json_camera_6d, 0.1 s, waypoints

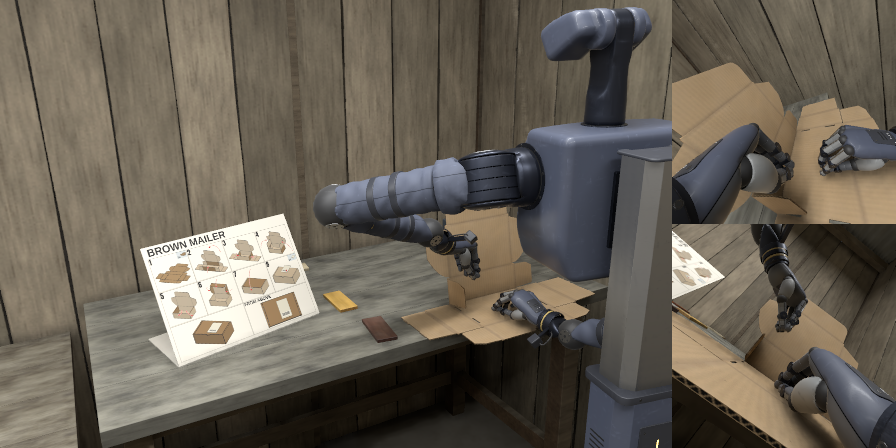R 447 238 1587, -42 33 85, -33 -92 19, 0, tips 15 54 120, 22 58 127, 4 55 127, -13 51 121, -28 49 110. L 373 136 1568, 37 86 36, -58 51 -63, 0, tips 15 -42 124, 21 -51 126, 4 -49 125, -12 -51 122, -27 -53 110. Base. Camera 1522, -4 -95 -30
{"right": {"position": [0.447, 0.238, 1.587], "rotation": [-0.843, 0.202, -0.499, -0.334, -0.924, 0.189], "gripper": 0.000, "thumb": [0.015, 0.054, 0.120], "index": [0.022, 0.058, 0.127], "middle": [0.004, 0.055, 0.127], "ring": [-0.013, 0.051, 0.121], "little": [-0.028, 0.049, 0.110]}, "left": {"position": [0.373, 0.136, 1.568], "rotation": [0.727, -0.025, -0.686, -0.581, 0.511, -0.634], "gripper": 0.000, "thumb": [0.015, -0.042, 0.124], "index": [0.021, -0.051, 0.126], "middle": [0.004, -0.049, 0.125], "ring": [-0.012, -0.051, 0.122], "little": [-0.027, -0.053, 0.110]}, "base": [0.000, 0.000, 0.000]}

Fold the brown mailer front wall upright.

{"right": {"position": [0.447, 0.252, 1.591], "rotation": [-0.838, 0.200, -0.508, -0.344, -0.916, 0.205], "gripper": 0.001, "thumb": [0.016, 0.049, 0.122], "index": [0.020, 0.048, 0.123], "middle": [0.004, 0.047, 0.124], "ring": [-0.013, 0.050, 0.121], "little": [-0.028, 0.049, 0.109]}, "left": {"position": [0.413, 0.128, 1.586], "rotation": [0.668, 0.101, -0.737, -0.691, 0.452, -0.564], "gripper": 0.001, "thumb": [0.016, -0.045, 0.123], "index": [0.021, -0.048, 0.125], "middle": [0.004, -0.050, 0.125], "ring": [-0.012, -0.051, 0.122], "little": [-0.027, -0.053, 0.110]}, "base": [0.000, 0.000, 0.000]}
